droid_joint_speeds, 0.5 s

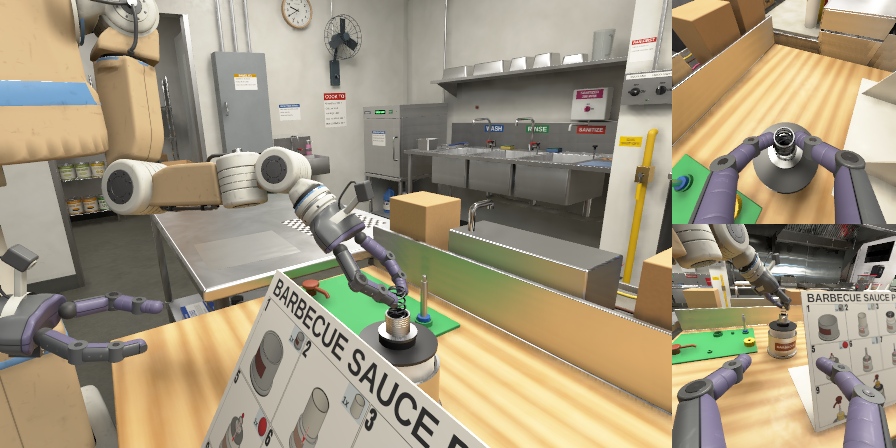R joints 1 -5 -39 77 -21 -4 83, 337 152 203, 47 86 -20, 88 -48 0, 75, tips 0 -46 146, 0 45 146. L joints 9 -10 30 100 3 -56 71, 485 435 195, 70 23 -68, 31 -95 0, 18, tips 0 18 145, 0 -17 146. Torso joints 745. Camera 806 59 436, -73 63 -28, 66 75 -5

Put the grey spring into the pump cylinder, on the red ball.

[0.00, 0.00, 0.00, 0.00, 0.00, 0.00, 0.00, 0.41, 0.000, 0.000, 0.000, 0.000, 0.000, 0.000, -0.01, 0.00, 0.03, -0.09, -0.05, 0.10, 0.02, 0.97, 0.000, 0.000, 0.000, 0.000, 0.000, 0.000, 0.000]
